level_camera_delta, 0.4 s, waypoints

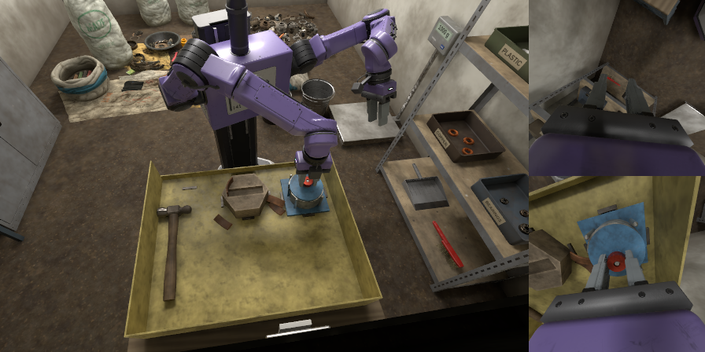R 137 659 428, 0 100 1, 100 0 7, 31. L 366 569 606, 24 91 -35, -35 42 84, 35. Base. Camera 756, 0 83 56, 100 0 0

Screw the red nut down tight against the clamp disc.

R500500499499523501510 L500500500 B500500500
